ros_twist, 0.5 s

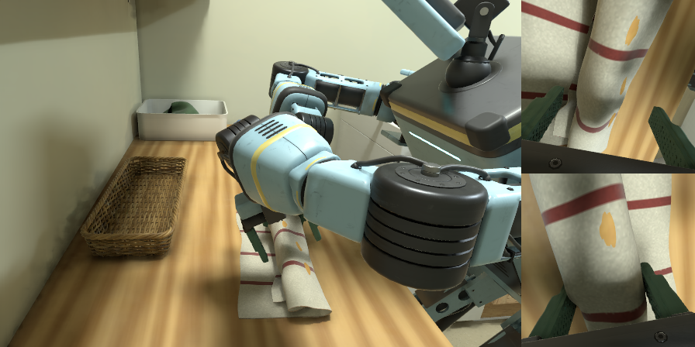R 443 -65 39, 19 -1 -98, 98 -1 19, 64. L 456 65 69, -43 1 -90, -90 1 43, 92. Base. Camera 596 616 429, -13 -92 -37, -99 12 5

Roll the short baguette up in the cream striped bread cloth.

right_twist: {linear: {x: -0.004, y: -0.001, z: -0.002}, angular: {x: 0.00, y: 0.72, z: 0.00}}
right_gripper: {position: 0.059}
left_twist: {linear: {x: -0.021, y: -0.001, z: 0.009}, angular: {x: 0.00, y: -0.73, z: 0.00}}
left_gripper: {position: 0.092}
cmd_vel: {linear: {x: 0.000, y: 0.000}, angular: {z: 0.000}}
